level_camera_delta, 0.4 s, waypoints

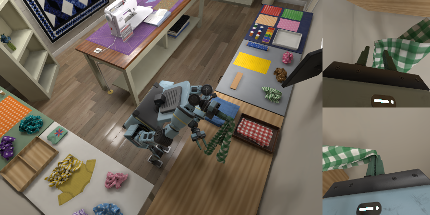R 294 868 498, 79 12 -60, 12 -99 -4, 2. L 225 1372 548, 31 6 -95, 95 0 31, 39. Base. Camera 1576, -6 82 56, 100 8 0

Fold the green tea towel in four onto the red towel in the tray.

R500500500500500500502 L511501472500500500497 B500500500
